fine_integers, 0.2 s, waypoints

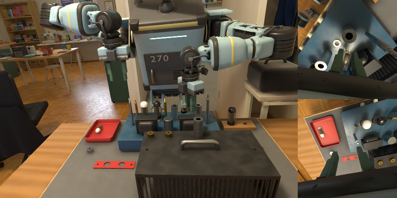R 396 -198 469, 0 0 -100, 2 100 0, 44. L 392 83 323, 0 1 -100, 87 49 1, 20. Base. Camera 1102 20 691, -90 -14 -41, -11 99 -9
39558,-19840,46894,-265,-31397,-49,4396,39177,8253,32308,-15792,-27137,-197,1992,0,0,0

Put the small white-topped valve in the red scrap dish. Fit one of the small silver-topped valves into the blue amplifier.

39556,-19834,46880,-265,-31394,-65,4396,39087,8214,34908,-15789,-27113,-186,0,-12,-4,0
